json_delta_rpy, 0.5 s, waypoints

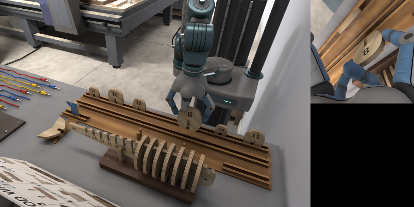R 443 -12 127, 0 0 -100, 99 11 0, 84, tips 0 -126 136, 65 0 157, 0 -23 98, -31 0 159. Base. Camera 950 130 578, -69 -35 -63, -47 88 3

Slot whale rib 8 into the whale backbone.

{"arm": {"position": {"x": 71.3, "y": -26.9, "z": 71.1}, "rotation": {"roll": -0.1, "pitch": 0.5, "yaw": 30.3}, "thumb": {"thumb_x": 0.0, "thumb_y": -0.1, "thumb_z": -0.2}, "index": {"index_x": -17.7, "index_y": 0.0, "index_z": -1.0}, "middle": {"middle_x": 0.0, "middle_y": -0.4, "middle_z": 0.5}, "ring": {"ring_x": 16.5, "ring_y": 0.0, "ring_z": -6.0}}}
